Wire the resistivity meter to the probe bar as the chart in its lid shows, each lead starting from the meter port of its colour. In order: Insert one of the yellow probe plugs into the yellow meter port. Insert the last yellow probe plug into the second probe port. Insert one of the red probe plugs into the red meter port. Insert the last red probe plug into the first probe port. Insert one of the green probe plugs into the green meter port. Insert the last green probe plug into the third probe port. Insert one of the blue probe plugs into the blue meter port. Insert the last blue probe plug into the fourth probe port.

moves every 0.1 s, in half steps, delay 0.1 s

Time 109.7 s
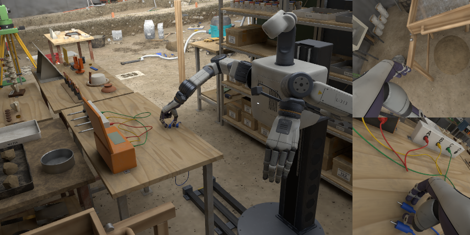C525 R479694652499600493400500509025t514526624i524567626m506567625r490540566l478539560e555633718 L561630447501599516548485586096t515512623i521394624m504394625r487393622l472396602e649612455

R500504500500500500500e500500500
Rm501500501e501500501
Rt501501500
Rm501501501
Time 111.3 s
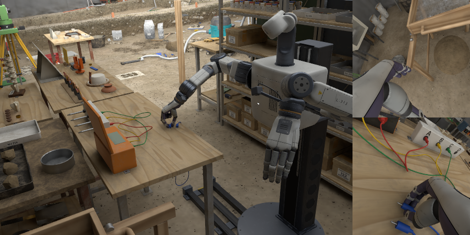C525 R479695652499600493400500509008t515535624i524557625m506558624r490540563l479540557e555633718 L561630447501599516548485586096t515512623i521394624m504394625r487393622l472396602e649612455

R500484500r500500497l500500498
R498464496500502500500r500500497l500500498
R497444489500504500500r500500497l500500498
R494436475500510497500
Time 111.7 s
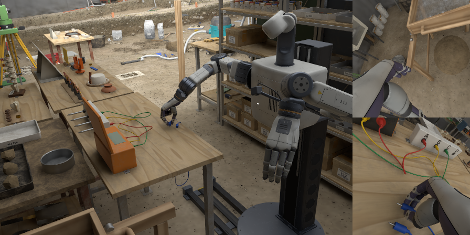C525 R479687651499600493401500511007t514534624i525556625m506558625r490540560l479540555e554633718 L561630448501599516548485586096t515512623i521394624m504394625r487393622l472396602e649612455

R489438459500516494500r500501497l500501498
R481448438498524493500
R476464420497534492500
R473478403498540490500t505528488r500501499l500501498
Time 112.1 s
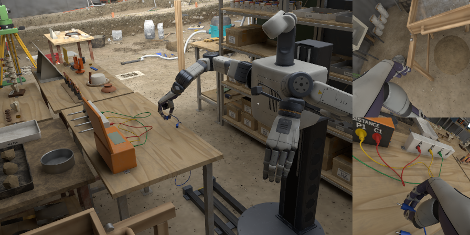C525 R475676639503600491404505528007t514534624i525556625m506558625r490541557l478541553e535626711 L561630448501599516548485586096t515512623i521394624m504394625r487393622l472396602e649612455

R471488396497542489500e367428399
R471496396495542490500
R471498396494544492500r499501499
R473502395493544490500
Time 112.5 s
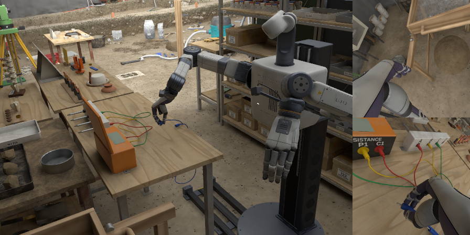C525 R469675616506599487419513557007t514534624i525556625m506558625r490542556l478542551e510612688 L561630447501599516548485586096t515512623i521394624m504394625r487393622l472396602e649612455

R471504396493542490500
R474510402493540493500
R479518411494536495500
R481530424493532496500e469506410
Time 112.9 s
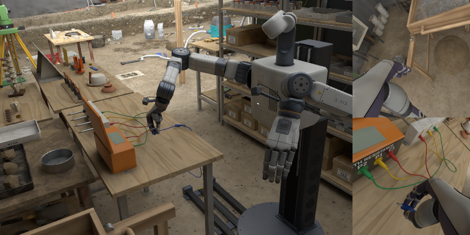C525 R464677595507598480440520577007t514534624i525556625m506558625r489542556l478542551e497610663 L561630447501599516548485586096t515512623i521394624m504394625r487393622l472396602e649612455

R483538440493526496500
R489534459494518497500
R494524475497510500500
R497512486499506501500
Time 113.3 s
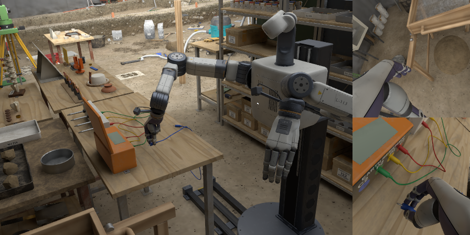C525 R461684585506597475452524585007t514534624i525556625m506558625r489542556l478542551e494613652 L561630447501599516548485586096t515512623i521394624m504394625r487393622l472396602e649612455

R498506493
hold
R500502500
hold
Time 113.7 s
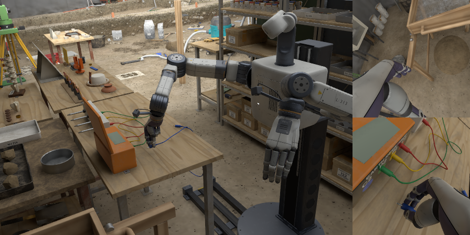C525 R461685584505597475453524585007t514534624i525556625m506558625r489542556l478542551e493613651 L561630447501599516548485586096t515512623i521394624m504394625r487393622l472396602e649612455

hold
hold
hold
hold
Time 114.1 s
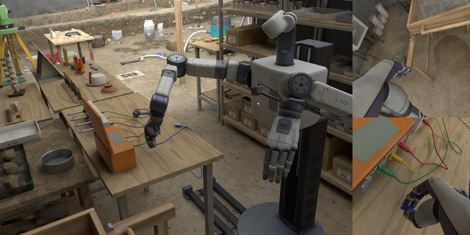C525 R461685584505597475453524585007t514534624i525556625m506558625r489542556l478542551e493614651 L561630447501599516548485586096t515512623i521394624m504394625r487393622l472396602e649612455

hold
hold
hold
hold
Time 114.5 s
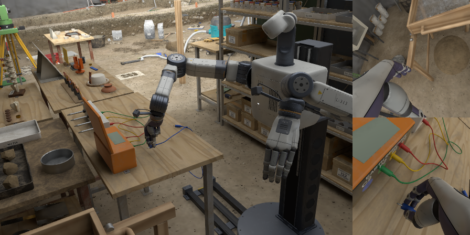C525 R461685584505597475453524585007t514534624i525556625m506558625r489542556l478542551e493613651 L561630447501599516548485586096t515512623i521394624m504394625r487393622l472396602e649612455

hold
R473500485501510499500
R448500470501516499500
R442500465500512500500
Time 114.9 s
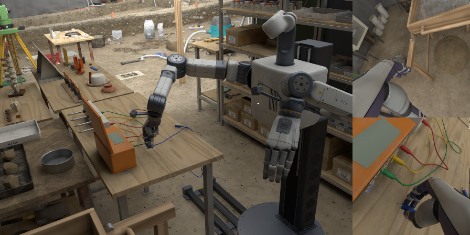C525 R456685581504597475459524588007t514534624i525556625m506558625r489542556l478542551e493614645 L561630448501599516548485586096t515512623i521394624m504394625r487393622l472396602e649612455

R451500470
R461500480e499500466
R471500487500500500500t506528487i496485493r500501500
R480498489
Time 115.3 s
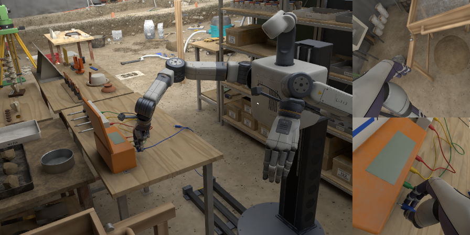C525 R447685576504597475460524589007t514535624i524556625m506558625r489543556l478542551e492615637 L561630448501599516548485586096t515512623i521394624m504394625r487393622l472396602e649612455

R484500491
R484500491499500501500
R486500489499502501500
R484500491499506501500
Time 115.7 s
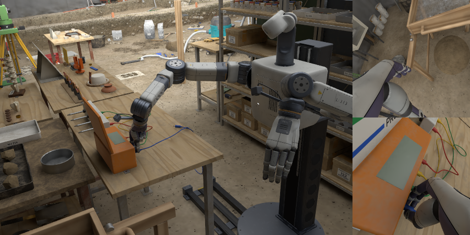C525 R444685574504597475461525589007t514535624i524556625m506558625r490543556l478542551e492616634 L561630448501599516548485586096t515512623i521394624m504394625r487393622l472396602e649612455

R484500488499510501500
R488500489499510501500
R490500488497508503500
R488502489
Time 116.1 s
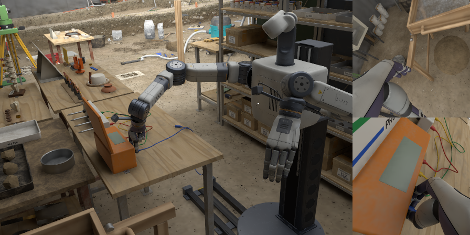C525 R443685573502597474467525591007t512535623i524556625m506559625r490543556l478542551e492617631 L562629448501599516548485586096t515512623i521394624m504394625r487393622l472396602e649612455

R488502492499502501500
R487500493t509526489m500486493
R487498493
R487498490
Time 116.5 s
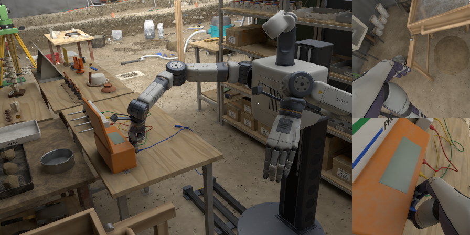C525 R442685573502597474468525591007t511536623i524556625m507559625r490543556l478542551e492617631 L562629448501599516548485586096t515512623i521394624m504394625r487393622l472396602e649612455

R487498488t512526489
R488502483499502501500
R487504482497504503500t508526489i497486495m498487494
R484502485497504503500
